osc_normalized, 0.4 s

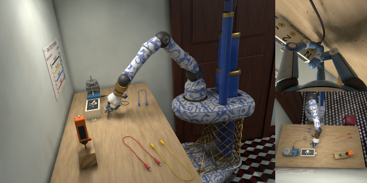R 654 66 28, 49 -21 -85, -6 96 -27, 12, tips 0 -21 137, -18 -10 95, -1 -1 140. Base. Camera 600 1304 664, -11 -92 -39, -98 16 -10

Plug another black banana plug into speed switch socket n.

[0.087, 0.004, 0.011, 0.001, 0.006, 0.000, 0.78, 0.000, 0.000, 0.000, 0.000, 0.000, 0.000, 0.000, 0.000, 0.000, 0.000, 0.000, 0.000]
